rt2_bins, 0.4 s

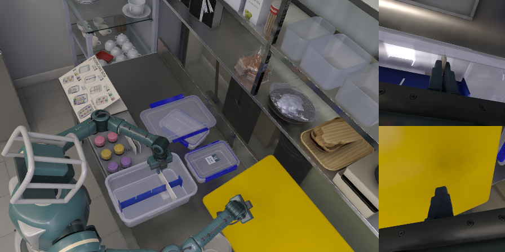R 758 -276 152, 62 17 -76, 0 97 22, 0. L 527 103 74, 1 -1 -100, 100 0 1, 3. Base. Camera 55 -693 1508, 40 52 -76, 86 -49 11

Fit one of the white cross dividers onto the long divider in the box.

0 128 128 128 128 128 128 255 128 128 110 128 128 128 255 128 128 128
